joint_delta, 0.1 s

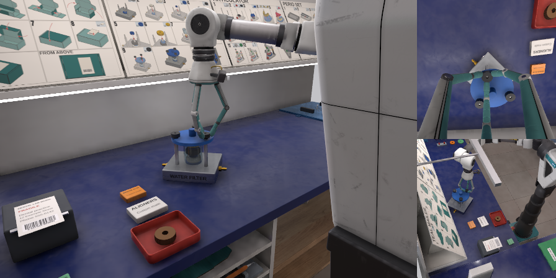R joints 75 42 -70 86 -102 98 165, 567 -183 143, 0 0 -100, 56 83 0, 21, tips 0 -16 199, 16 9 199, -13 8 199. Torso joints 452. Base. Camera -56 272 408, 75 -56 -35, -60 -80 -2

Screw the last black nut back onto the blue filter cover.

R500500499500501499481485t500503499i495498499m504498499 B500500500
